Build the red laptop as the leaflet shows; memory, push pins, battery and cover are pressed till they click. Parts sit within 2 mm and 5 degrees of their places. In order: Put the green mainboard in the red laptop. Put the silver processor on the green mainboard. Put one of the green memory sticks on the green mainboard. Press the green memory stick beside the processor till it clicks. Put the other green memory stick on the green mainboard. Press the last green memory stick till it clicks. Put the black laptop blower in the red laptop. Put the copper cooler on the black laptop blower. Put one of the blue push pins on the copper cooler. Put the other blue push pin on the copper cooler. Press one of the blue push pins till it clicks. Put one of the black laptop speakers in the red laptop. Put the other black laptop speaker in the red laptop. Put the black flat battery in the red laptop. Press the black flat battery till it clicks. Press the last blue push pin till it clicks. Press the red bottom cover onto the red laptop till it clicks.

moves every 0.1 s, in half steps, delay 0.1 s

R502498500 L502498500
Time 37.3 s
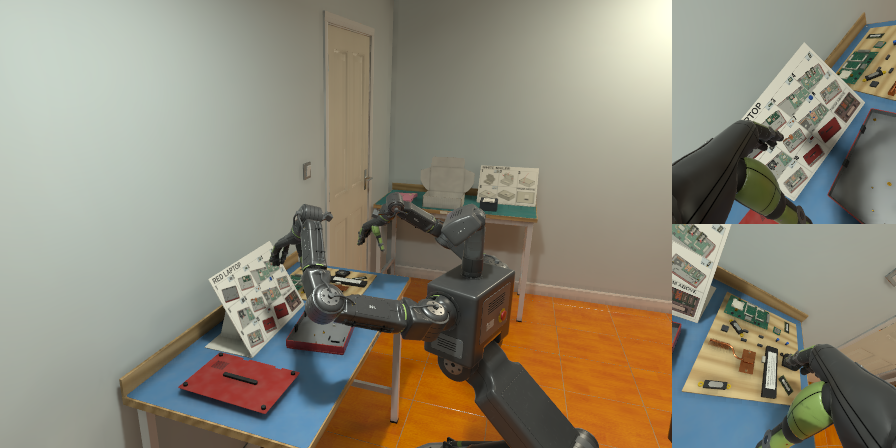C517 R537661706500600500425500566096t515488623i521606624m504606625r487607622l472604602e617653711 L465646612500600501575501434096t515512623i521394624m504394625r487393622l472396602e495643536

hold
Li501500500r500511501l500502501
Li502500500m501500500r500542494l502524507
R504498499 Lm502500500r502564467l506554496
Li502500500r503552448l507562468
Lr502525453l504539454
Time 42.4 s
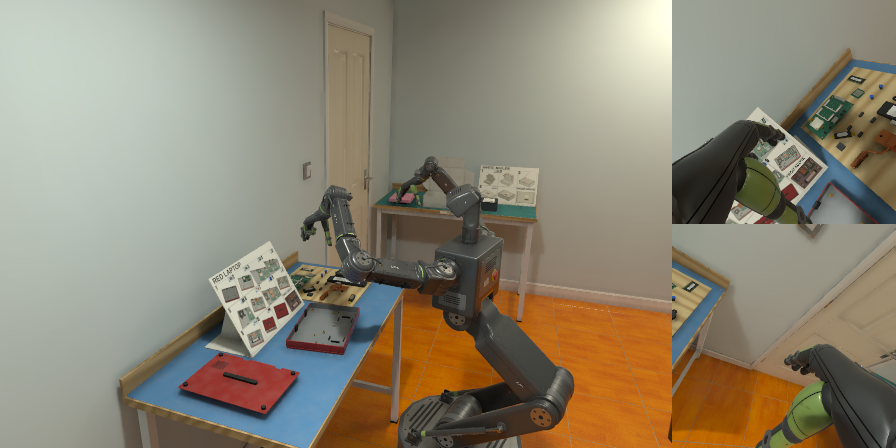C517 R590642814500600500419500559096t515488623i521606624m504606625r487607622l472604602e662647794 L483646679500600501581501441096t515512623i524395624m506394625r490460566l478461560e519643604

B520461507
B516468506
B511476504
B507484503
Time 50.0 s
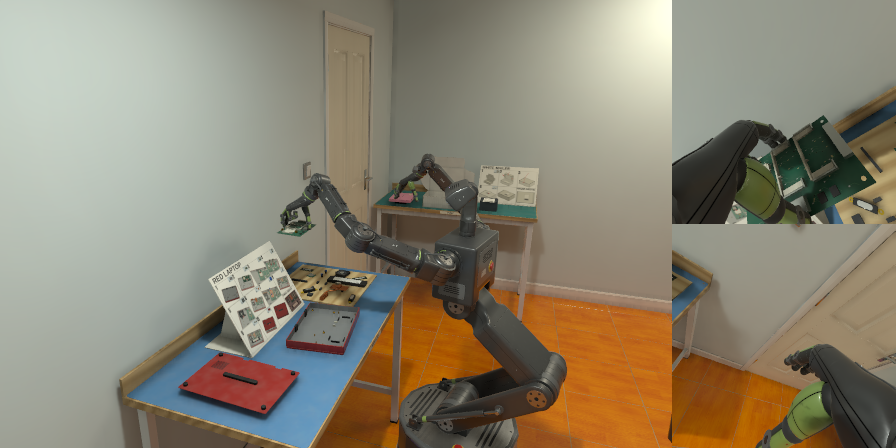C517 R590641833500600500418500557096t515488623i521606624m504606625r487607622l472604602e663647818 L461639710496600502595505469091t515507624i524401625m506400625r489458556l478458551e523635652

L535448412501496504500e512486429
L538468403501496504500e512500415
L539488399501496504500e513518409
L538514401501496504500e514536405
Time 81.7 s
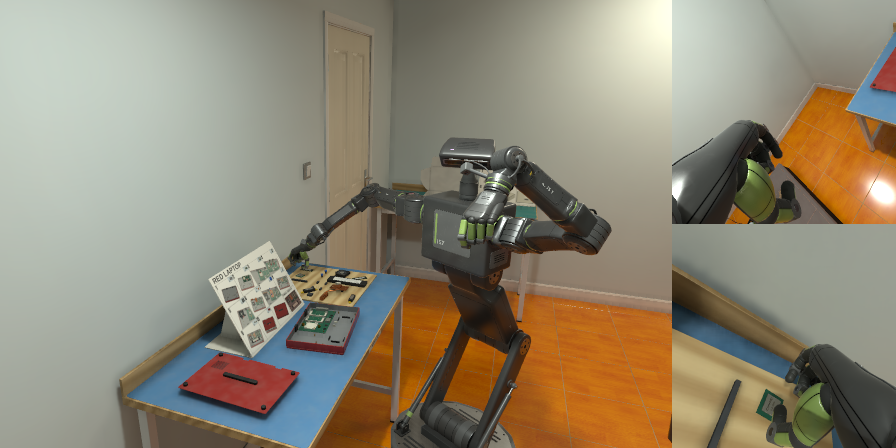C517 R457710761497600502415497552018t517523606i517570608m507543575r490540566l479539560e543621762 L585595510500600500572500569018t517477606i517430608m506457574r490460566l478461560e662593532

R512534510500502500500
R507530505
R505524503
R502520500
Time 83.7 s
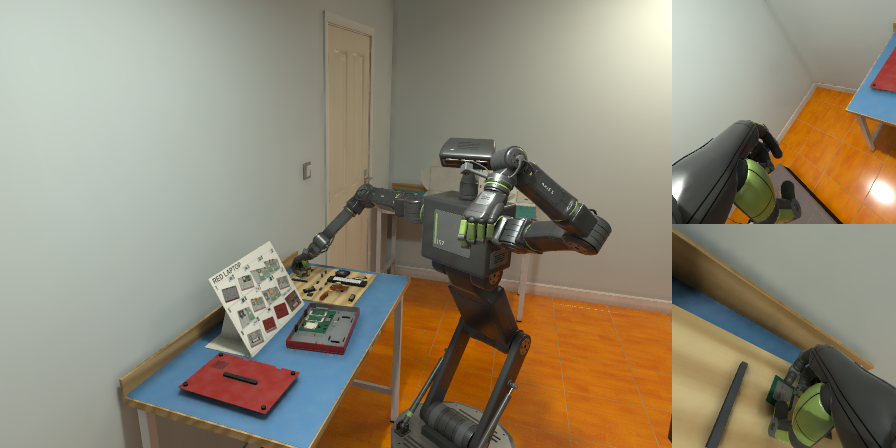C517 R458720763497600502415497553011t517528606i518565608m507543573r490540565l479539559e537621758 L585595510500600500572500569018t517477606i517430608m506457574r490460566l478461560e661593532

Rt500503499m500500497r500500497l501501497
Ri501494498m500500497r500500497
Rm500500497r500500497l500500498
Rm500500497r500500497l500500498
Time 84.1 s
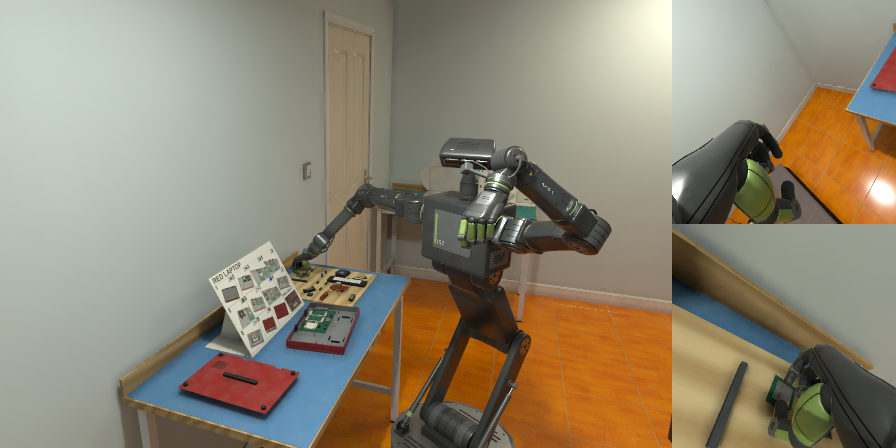C517 R458720762497600502415497553011t517528606i518565608m507543568r490540560l479540555e537621758 L585595510500600500572500569018t517477606i517430608m506457574r490460566l478461560e661593532

hold
Rm500500497r500501497l500501498
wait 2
R502490500m500501498r499501499l500501498
R502480500
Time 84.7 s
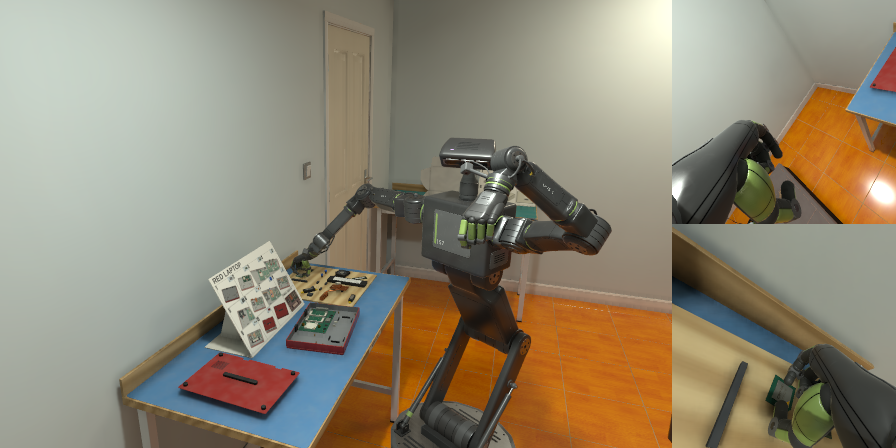C517 R458719762497600501415497553011t517528606i518565608m507544565r490541557l479541552e537621759 L585595510500600500572500569018t517477606i517430608m506457574r490460566l478461560e662593532

R502468500
R501458496m500501499r500501499
R507452477500508502500
R511452452500516502500
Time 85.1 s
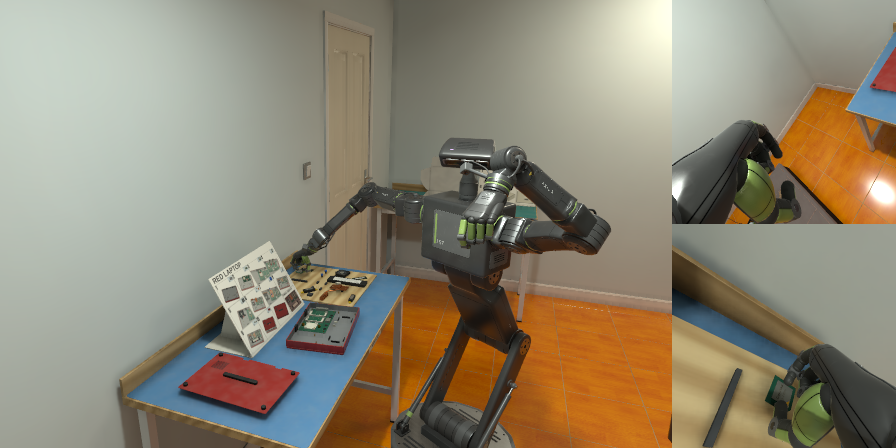C517 R459712761497600502416497554012t518528607i518565608m507545563r490542556l478542551e542619761 L585595510500600500572500569018t517477606i517430608m506457574r490460566l478461560e661593532

R513458423500522500500
R516466405500526500500
R518476392500530500500
R518482390500532500500
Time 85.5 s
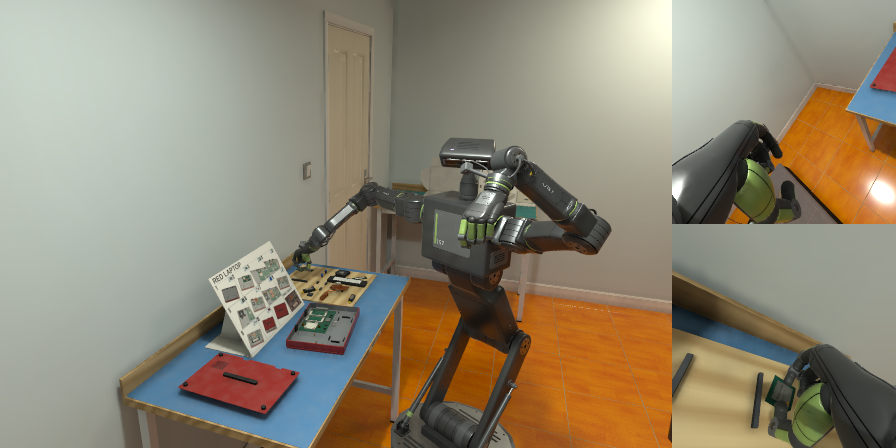C517 R462704742497600502428496569012t518528607i518565608m507545563r490542556l478542551e539619760 L585595510500600500572500569018t517477606i517430608m506457574r490460566l478461560e661593532

R518486390500530498500
R520488392500530498500
R520490392500530500500
R520492392500530500500
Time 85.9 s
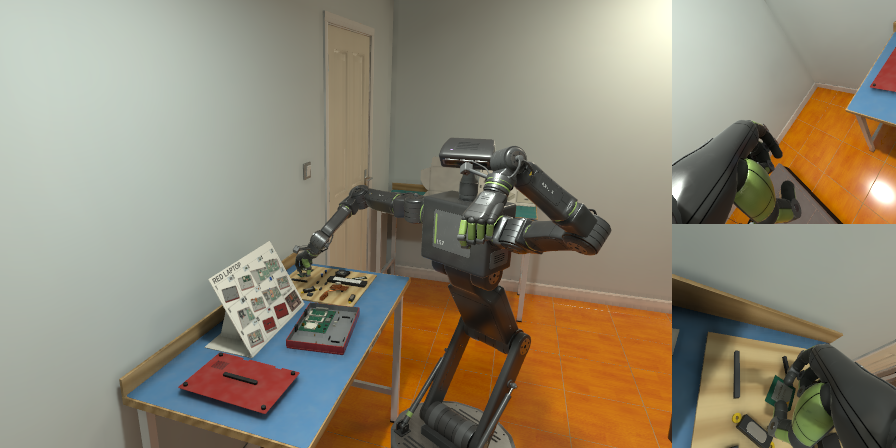C517 R465702722498600503443496582012t518528607i518565608m507545563r490542556l478542551e529621752 L585595510500600500572500569018t517477606i517430608m506457574r490460566l478461560e661593532

R520494392500530498500
R520494392500532498500e435502415
R520496392500532500500
R518496392500530500500
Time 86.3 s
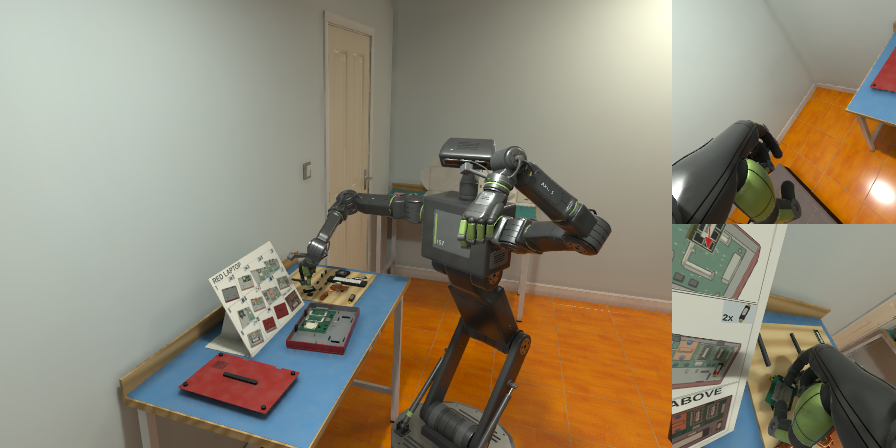C517 R469701698499600503463496593012t518528607i518565608m507545563r490542556l478542551e515622736 L585595510500600500572500569018t517477606i517430608m506457574r490460566l478461560e662593532

R520498392500530500500
R520500394500530500500
R520502394498530500500
R520504392498530500500
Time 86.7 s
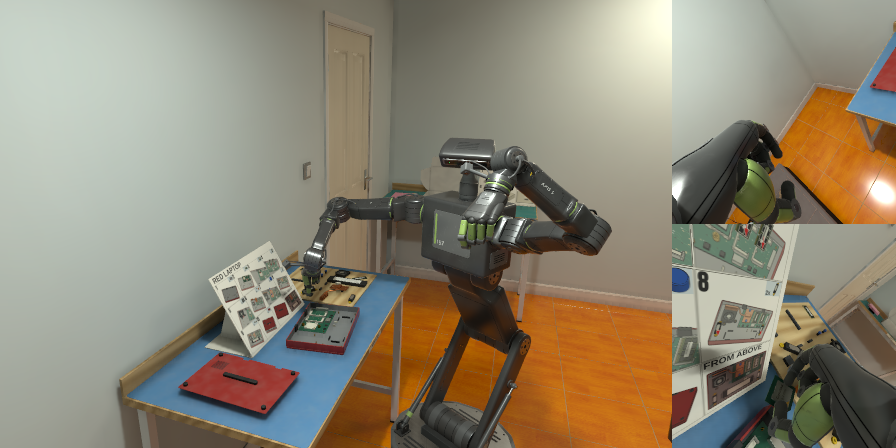C517 R474702672499600504488496599012t518528607i518565608m507545563r490542556l478542551e503626710 L585595510500600500572500569018t517477606i517430608m506457574r490460566l478461560e662593533

R520506394500530500500e484504381
R518508394500530500500e494488380
R515508401498530500500e503502386
R517512410498526500500e511518399
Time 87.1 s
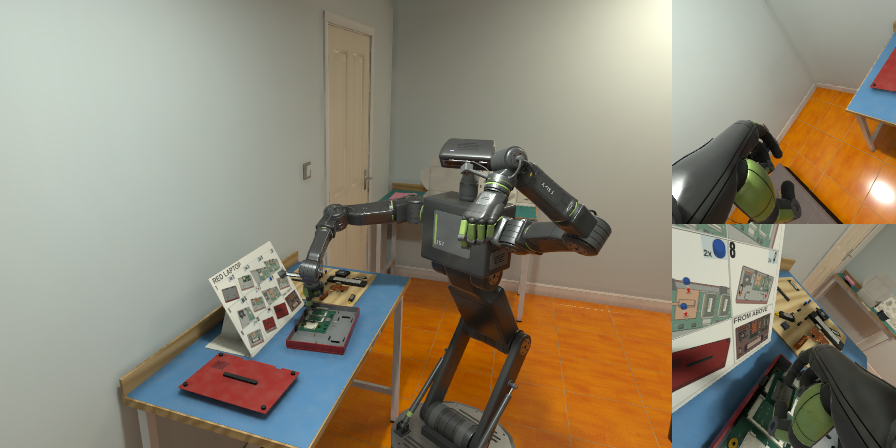C517 R477703649500600504510496599012t518528607i518565608m507545563r490542556l478542551e502627685 L585595510500600500572500569018t517477606i517430608m506457574r490460566l478461560e662593533

R514518431498522500500
R509512450498516500500
R507506477
R503502495
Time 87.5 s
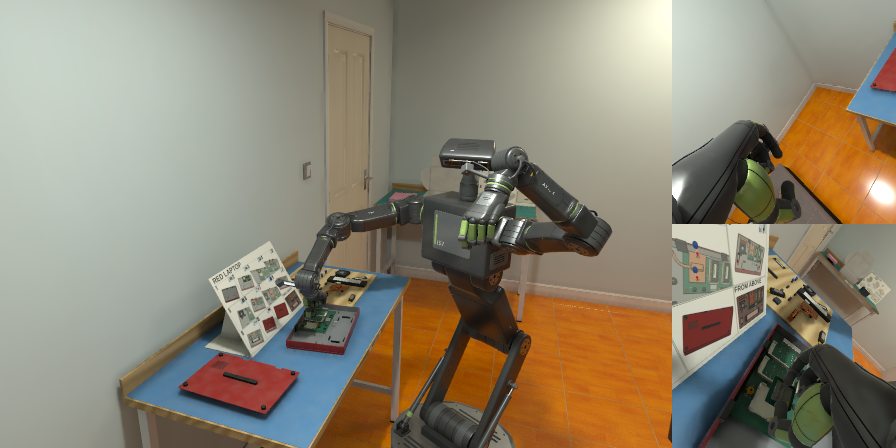C517 R480707637501600504522496597012t518528607i518565608m507545563r490542556l478542551e504631672 L585595510500600500572500569018t517477606i517430608m506457574r490460566l478461560e662593533

hold
hold
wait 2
R499498504
hold
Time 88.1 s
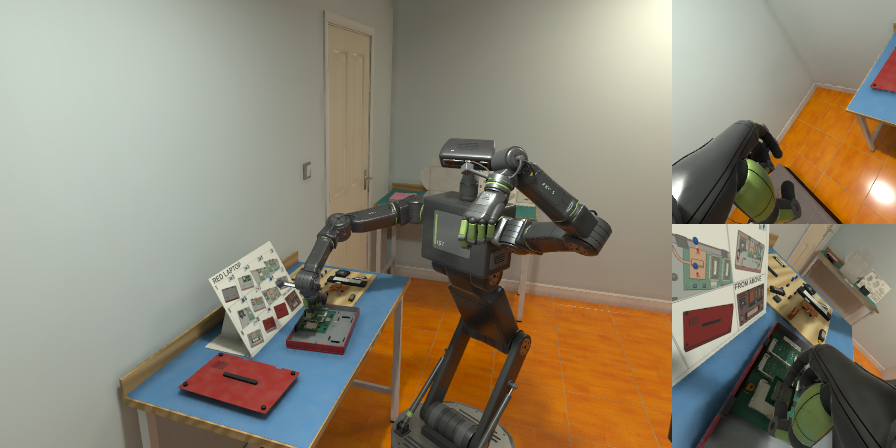C517 R480707637501600503522497598012t518528607i518565608m507545563r490542556l478542551e504631673 L585595510500600500572500569018t517477606i517430608m506457574r490460566l478461560e662593533

R499498504
hold
hold
hold
R501510504
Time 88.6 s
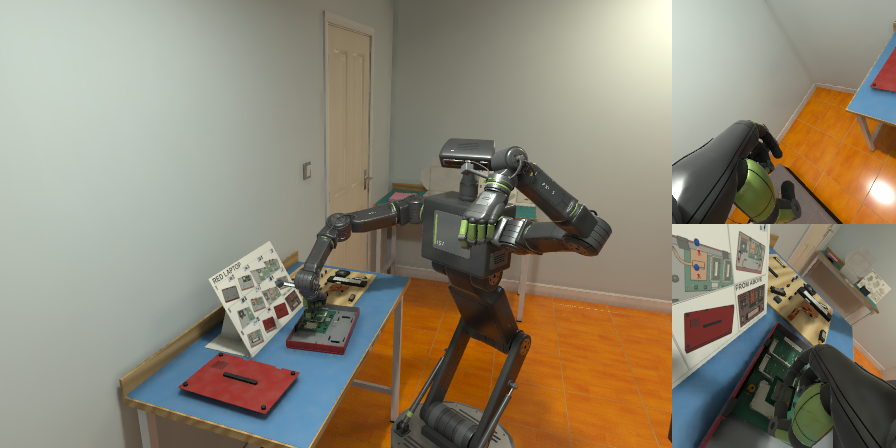C517 R479707638501600503522497598012t518528607i518565608m507545563r490542556l478542551e504631673 L585595510500600500572500569018t517477606i517430608m506457574r490460566l478461560e662593533

R501520504
R501526504
R500528502498500502500
R500526502
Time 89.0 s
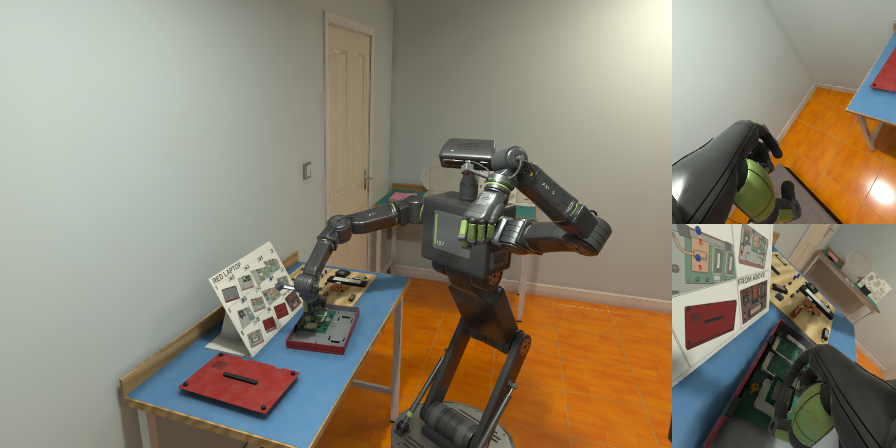C517 R479711638501600503522497598012t518528607i518565608m507545563r490542556l478542551e505634672 L585595510500600500572500569018t517477606i517430608m506457574r490460566l478461560e662593533

R501522504
hold
R500502502
hold
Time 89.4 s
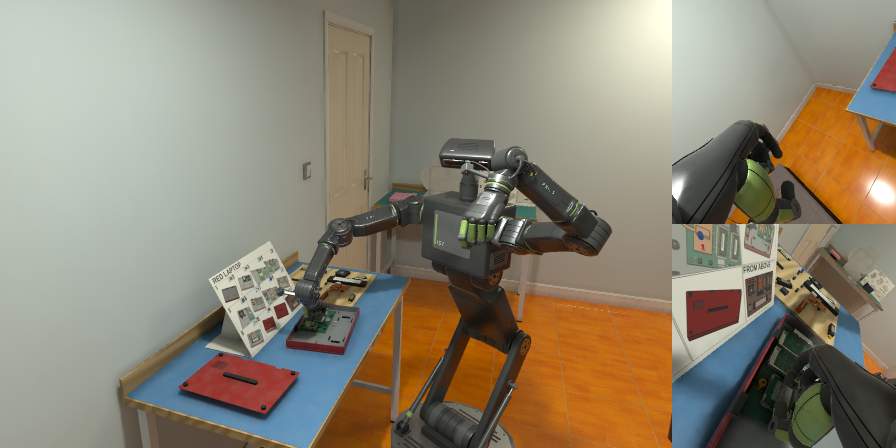C517 R479715638500600503522497597012t518528607i518565608m507545563r490542556l478542551e506636671 L585595510500600500572500569018t517477606i517430608m506457574r490460566l478461560e662593533

hold
R502498502503500506500
R504498501503498510500
R504500501503498506500
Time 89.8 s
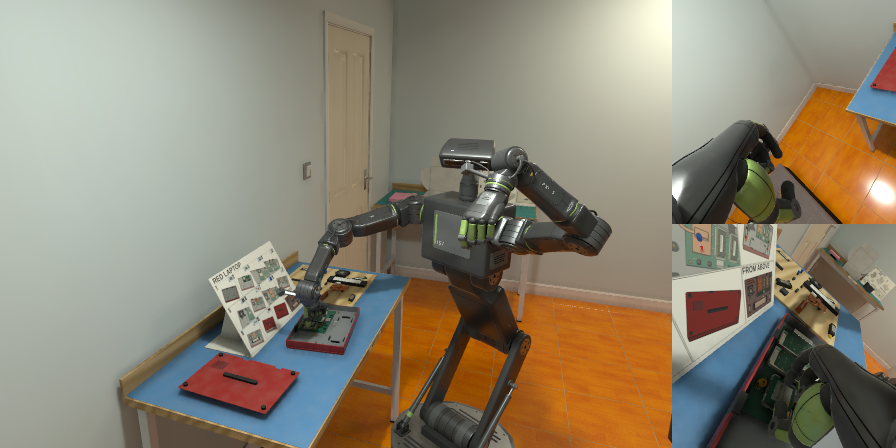C517 R479716638496600504522497598012t518528607i518565608m507545563r490542556l478542551e506636671 L585595510500600500572500569018t517477606i517430608m506457574r490460566l478461560e662593533

R503502504
R503502504
R503502504
R503502504
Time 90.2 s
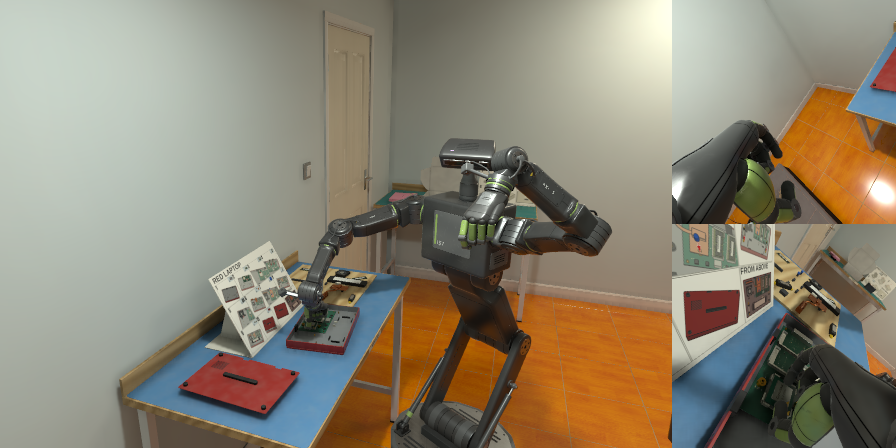C517 R479716638496600505521496598012t518528607i518565608m507545563r490542556l478542551e506636670 L585595510500600500572500569018t517477606i517430608m506457574r490460566l478461560e662593533

R500502502
Rt499504498r500501500
R502500502
hold
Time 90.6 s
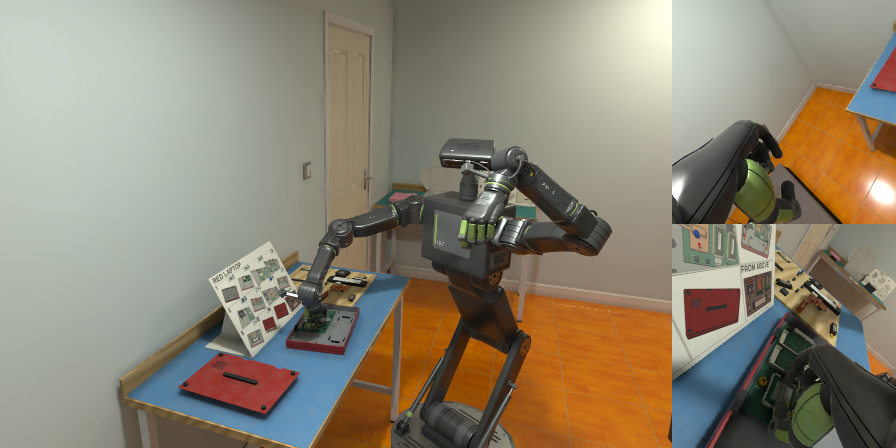C517 R479717638496600505521496598012t517528607i518565608m507545563r490543556l478542551e506636670 L585595510500600500572500569018t517477606i517430608m506457574r490460566l478461560e662593533

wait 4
R502498502
hold
hold
Rt499502499i500497499
Rt499500500i500499500
Rt500498500i500502500
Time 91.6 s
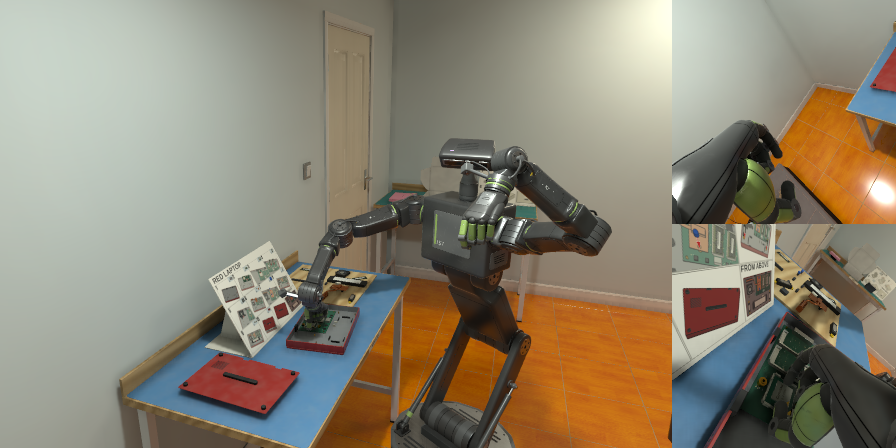C517 R479717638496600505522496598012t517528607i518565608m507545563r490543556l478542551e506636670 L585595510500600500572500569018t517477606i517430608m506457574r490460566l478461560e662593533

Rt500495500i500505500
hold
Rm500499505r500499502l500499504
Rm500499506r500498506l500499503
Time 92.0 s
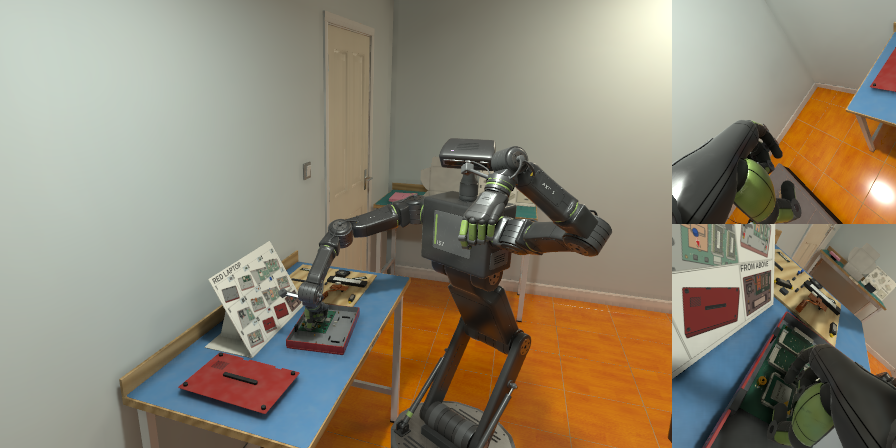C517 R480717638496600505521496598019t517524607i517569608m507545563r490543556l478542551e506636670 L585595510500600500572500569018t517477606i517430608m506457574r490460566l478461560e662593533

Rm500500506r500499504l501498506
R500494502m500500506l500500503
R502488502m500499505r500498504l500500503
R503478504m500499504l500500502
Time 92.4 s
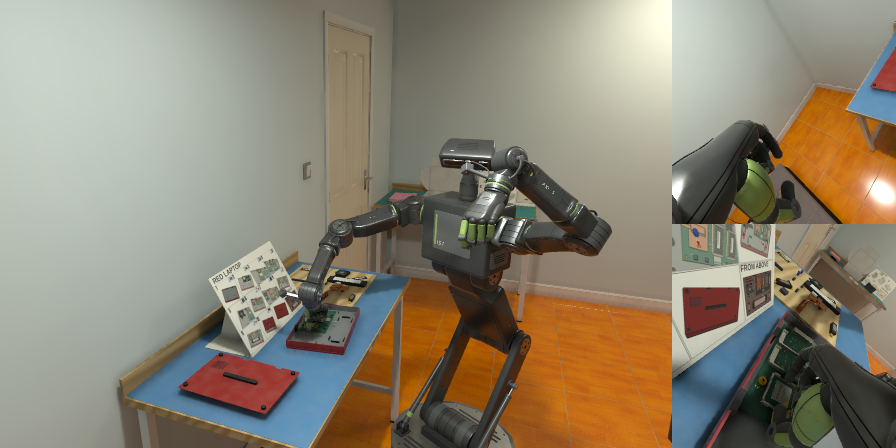C517 R480716638496600505521496598019t517523607i517570608m507544571r490542561l478540556e506636670 L585595510500600500572500569018t517477606i517430608m506457574r490460566l478461560e662593533

R501466504
R498456502r500500502
R500454502l500500501
R502462502r500501501
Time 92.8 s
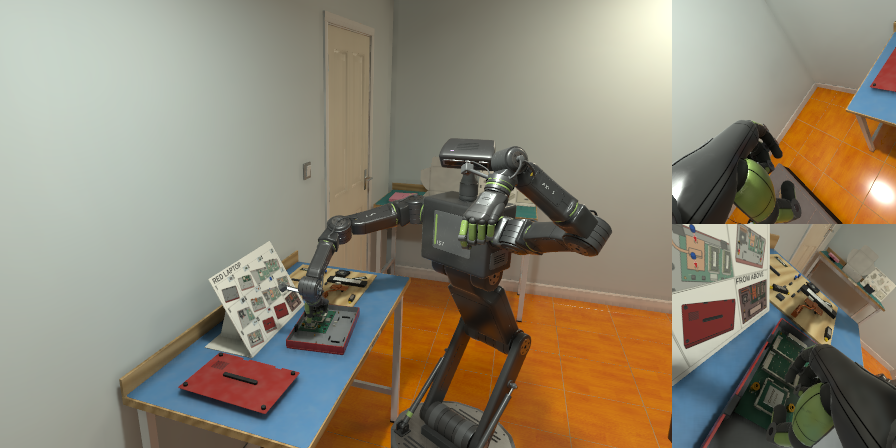C517 R480709638496600505521496598018t517523607i517570608m507543574r490539565l478540558e504631673 L585595510500600500572500569018t517477606i517430608m506457574r490460566l478461560e662593533

Rr500501501
R500494502l501499501
hold
hold
B496498500
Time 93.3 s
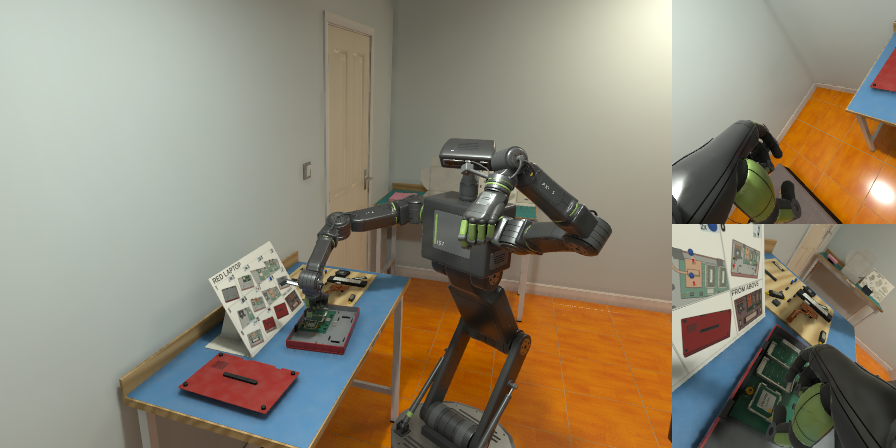C517 R480706638496600505521496598018t517523607i517570608m507543574r490540566l479539560e504630673 L585595510500600500572500569018t517477606i517430608m506457574r490460566l478461560e662593533

B485492501
B471485503
B460480504
B456478504
